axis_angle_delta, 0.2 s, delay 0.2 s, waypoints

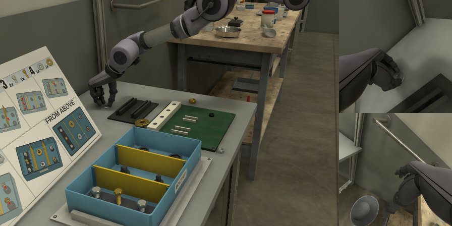R 390 -270 242, 0 0 -100, 100 0 0, 96, tips 15 -12 123, 26 105 124, 5 106 125, -16 106 122, -40 102 103. L 548 272 9, 0 0 -100, -99 11 0, 19, tips 15 -31 124, 22 -64 125, 5 -66 125, -11 -40 59, -27 -38 54. Base. Camera -91 1225 513, 35 -83 -44, -92 -38 0

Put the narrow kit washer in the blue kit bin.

right position: 0.0 0.0 0.0; rotation: 0.02 0.53 0.85 0.3
left position: 0.0 0.0 0.9; gripper: 0.5; thumb: 0.1 -0.9 -0.2; index: 0.0 0.2 -0.1; middle: 0.0 0.6 -0.2; ring: 0.0 -0.1 -0.1; little: 0.0 -0.1 -0.2
base: 0.0 0.0 0.0
